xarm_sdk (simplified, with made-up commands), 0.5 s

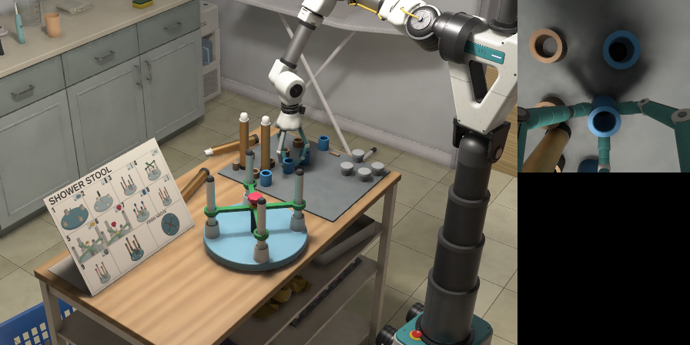R 168 -606 43, 0 0 -100, 27 96 0, 32, tips 0 -22 197, 19 12 198, -19 12 198. Base. Camera 1709 920 1383, -57 -62 -54, -74 68 0
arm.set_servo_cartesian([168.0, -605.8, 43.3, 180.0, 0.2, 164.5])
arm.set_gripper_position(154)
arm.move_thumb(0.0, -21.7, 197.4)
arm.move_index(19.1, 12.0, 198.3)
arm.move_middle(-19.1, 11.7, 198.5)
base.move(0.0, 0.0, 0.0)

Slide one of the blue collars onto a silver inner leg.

arm.set_servo_cartesian([168.4, -606.3, 65.4, 180.0, 0.1, 164.5])
arm.set_gripper_position(79)
arm.move_thumb(0.0, 0.3, 190.4)
arm.move_index(-12.9, -8.0, 184.3)
arm.move_middle(12.9, -7.3, 184.5)
base.move(0.0, 0.1, 0.0)
